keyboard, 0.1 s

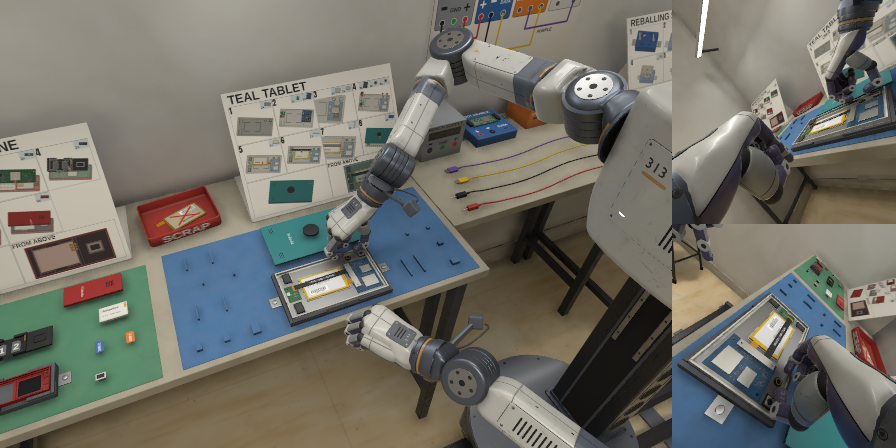R 24 752 686, -2 100 -1, -88 -2 -47, 11, tips 17 28 107, 17 65 108, 6 43 74, -10 40 66, -21 39 59. L 38 718 471, -53 77 37, 63 64 -44, 0, tips 21 -44 80, 18 -48 124, 6 -43 74, -10 -41 66, -22 -39 60. Base. Camera 772, 0 69 72, 100 0 0

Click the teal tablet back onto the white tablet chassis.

R> r2 x1
